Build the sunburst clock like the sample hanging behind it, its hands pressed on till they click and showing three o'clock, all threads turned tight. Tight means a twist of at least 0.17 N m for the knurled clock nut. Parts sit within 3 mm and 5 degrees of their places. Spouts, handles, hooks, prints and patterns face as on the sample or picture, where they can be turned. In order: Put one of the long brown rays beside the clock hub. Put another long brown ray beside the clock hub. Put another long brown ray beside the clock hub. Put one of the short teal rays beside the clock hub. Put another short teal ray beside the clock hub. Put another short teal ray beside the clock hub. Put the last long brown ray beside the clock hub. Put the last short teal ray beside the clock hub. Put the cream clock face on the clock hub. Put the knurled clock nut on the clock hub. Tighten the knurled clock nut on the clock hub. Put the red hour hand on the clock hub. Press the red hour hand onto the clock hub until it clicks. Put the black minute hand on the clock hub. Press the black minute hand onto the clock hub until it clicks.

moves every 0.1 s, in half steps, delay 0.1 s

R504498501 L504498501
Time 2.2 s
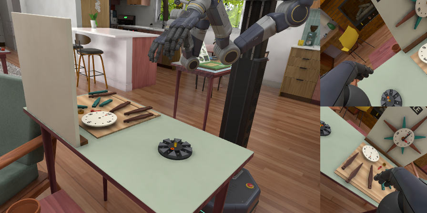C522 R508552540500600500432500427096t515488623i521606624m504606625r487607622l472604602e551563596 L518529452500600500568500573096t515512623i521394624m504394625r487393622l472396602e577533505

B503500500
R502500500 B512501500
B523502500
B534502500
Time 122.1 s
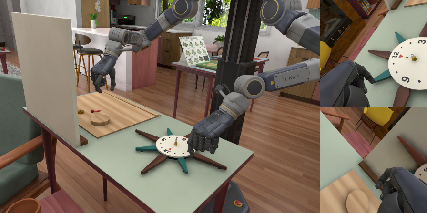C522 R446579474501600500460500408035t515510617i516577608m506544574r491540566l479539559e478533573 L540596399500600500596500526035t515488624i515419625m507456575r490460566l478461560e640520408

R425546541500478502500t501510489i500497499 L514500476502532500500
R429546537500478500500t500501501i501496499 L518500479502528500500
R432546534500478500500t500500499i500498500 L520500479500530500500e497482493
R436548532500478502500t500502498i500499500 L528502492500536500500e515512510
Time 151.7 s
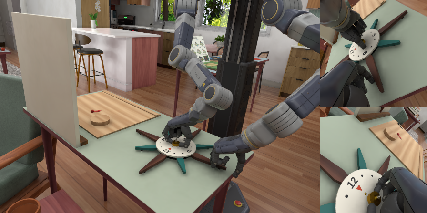C522 R522607425499600500418499557011t517528606i517564608m506545563r490543556l478542551e528540483 L557607394500600500582500442035t515488624i515419625m507456575r490460566l478461560e638522408

hold
hold
R500498502500496500500t500506498i501493497
R502496502500494500500t499500500i500499500
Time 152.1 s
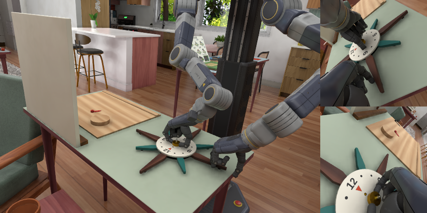C522 R522607425500600500418500557011t517528607i517564608m506545563r490543556l478542551e528540483 L557607395500600500582500442035t515488624i515419625m507456575r490460566l478461560e638522408

R502494502500486500500t500498500i500501500
R500494502500474500500t500497500i500503500
R500492502500452500500t500496500i500504499e466530533
R497492504500430500500t499495500i499507499m500499503r500499502l500499501e452540549
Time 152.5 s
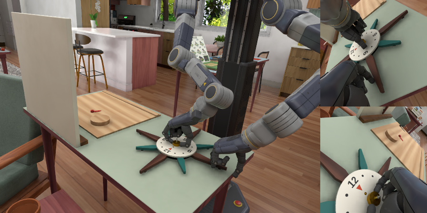C522 R522607425500600500409500542015t517526607i517567608m506545563r490543556l478542551e523544488 L557607394500600500582500442035t515488624i515419625m507456575r490460566l478461560e638523408

R497494504500412500500i499505500m500499506r501497503l501498505e445544566
R498494502498400500500r500498506l500499503
R500496502500394500500m500500506r500499504l501498505
R500498502500392500500m500500505r500500503l500500503e447534591
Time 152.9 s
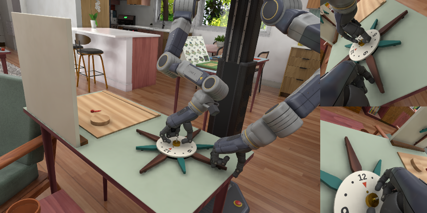C522 R522605425500600500403500474022t516522607i516572608m506544568r490540560l478541554e511554505 L557607394500600500582500442035t515488624i515419625m507456575r490460566l478461560e638522408

R500500502500390500500m500499505r500500502l500500502
R500500502500390500500r500500502l500500502
R500498500500394500500r500500502e460502562
R498498500498398500500r500500502
